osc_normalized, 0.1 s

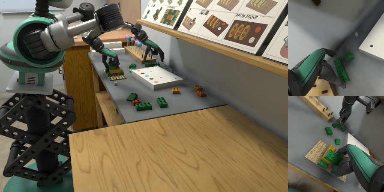R 396 81 860, 1 -1 -100, 100 4 1, 12, tips 17 33 123, 23 62 125, 6 57 123, -10 43 55, -22 42 50. L 688 164 863, -1 -1 -100, -96 27 1, 96, tips 15 12 123, 24 -106 124, 6 -106 125, -10 -41 66, -21 -39 60. Base. Camera 162 -1233 1267, 29 87 -40, 95 -32 -1

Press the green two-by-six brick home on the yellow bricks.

[0.000, 0.000, 0.000, 0.000, 0.000, 0.000, 0.75, 0.000, 0.000, 0.000, 0.004, 0.007, 0.001, 0.008, 0.007, 0.002, 0.000, 0.000, 0.000, 0.000, 0.000, 0.000, 0.000, 0.000, 0.000, 0.000, 0.000, 0.000, -1.00, 0.000, 0.000, 0.000, 0.000, 0.000, 0.000, 0.000, 0.000, 0.000, 0.000, 0.000, 0.000, 0.000, 0.000, 0.000, 0.000, 0.000, 0.000]
